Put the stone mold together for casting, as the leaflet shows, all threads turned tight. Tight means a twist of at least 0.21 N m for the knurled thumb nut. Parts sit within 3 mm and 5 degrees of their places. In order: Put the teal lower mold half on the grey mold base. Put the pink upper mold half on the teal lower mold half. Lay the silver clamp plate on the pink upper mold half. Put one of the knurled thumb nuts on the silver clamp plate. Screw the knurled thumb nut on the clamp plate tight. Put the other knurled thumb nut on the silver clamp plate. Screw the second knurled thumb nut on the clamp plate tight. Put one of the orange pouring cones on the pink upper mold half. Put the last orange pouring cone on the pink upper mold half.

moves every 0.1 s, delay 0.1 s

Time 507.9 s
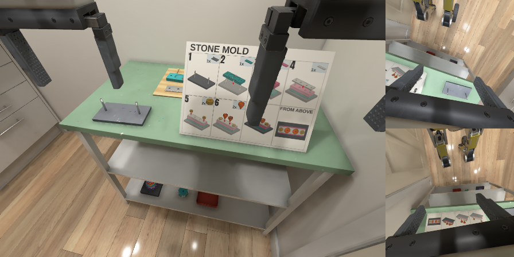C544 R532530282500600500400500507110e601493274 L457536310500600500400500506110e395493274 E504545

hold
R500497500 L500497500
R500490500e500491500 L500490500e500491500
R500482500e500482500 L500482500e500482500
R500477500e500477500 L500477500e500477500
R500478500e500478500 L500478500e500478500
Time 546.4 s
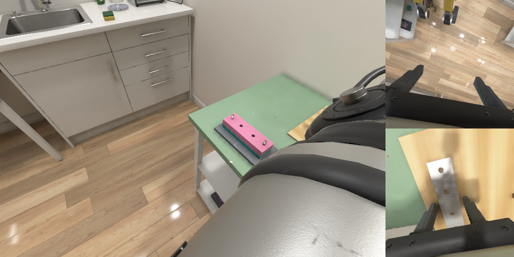C548 R618620329500600500583500556056e604502296 L412535255500600500426500433110e394492186 E458549

hold
hold
R500499500500500500460
R500500500500500500460
R500500500499500500460
R500500500500500500490
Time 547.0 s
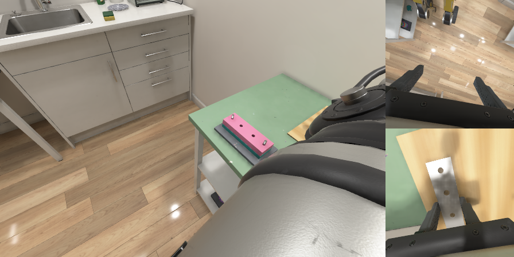C548 R618621330500600500583500556044e604503297 L412535255500600500426500433110e395492186 E458549

R500496500500500500490
R500486500500500500490
R498473501
R492459503
R481454509
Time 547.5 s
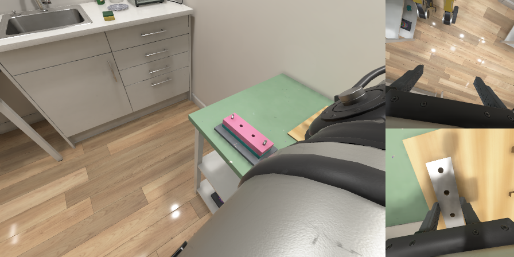C548 R618615330500600500583500556044e603498295 L412535255500600500426500433110e394492186 E458549

R464465518
R448482524
R441494524
R438499520500499501500
R436502514
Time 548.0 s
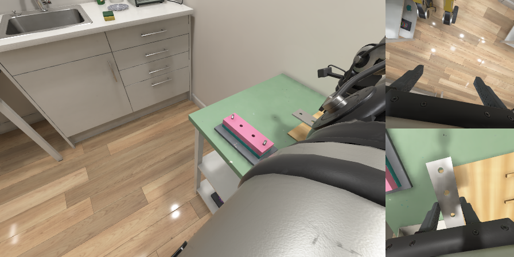C548 R597600339501600500583499556044e593486298 L412535255500600500426500433110e395491186 E458549

R435503510500499501500
R434503505
R436503502500499500500
R441503500
R450502498
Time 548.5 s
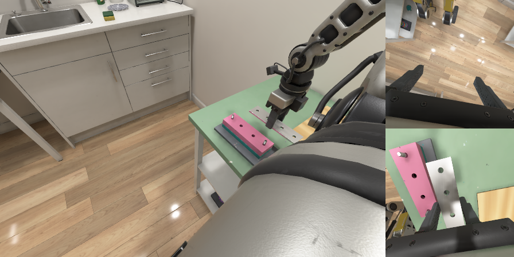C548 R563602343501600499582500558044e576482314 L412535255500600500426500433110e395491186 E458549

R464501498e479499511
R479501499e493502505
R491500500e500502502
hold
hold
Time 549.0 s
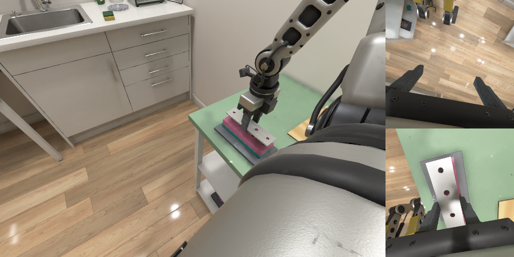C548 R547603342501600499581500558044e566482320 L412535255500600500426500433110e394491186 E458549

hold
R500500500
hold
R500501500
R500503500501500501500
R500505500
R501505500
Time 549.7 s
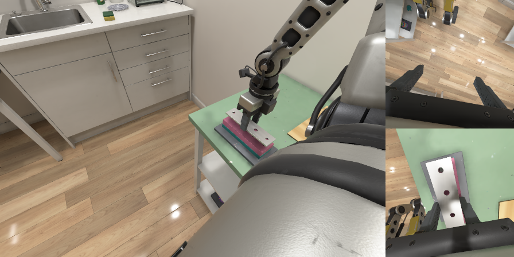C548 R547604343500600500581500558044e565483321 L412535255500600500426500433110e395492186 E458549

R500505501
R500505500
R500505500
R500505500
R500505500
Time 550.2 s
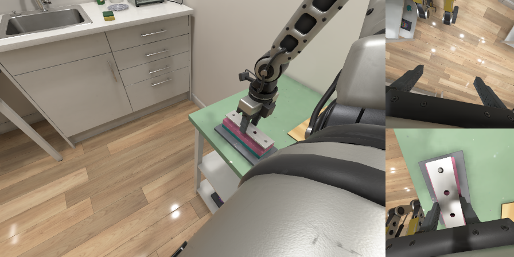C548 R547607343500600500581500558044e564484323 L412535255500600500426500433110e395492186 E458549

R500505500
R500505500
R500505500
R500500500500500500500
hold
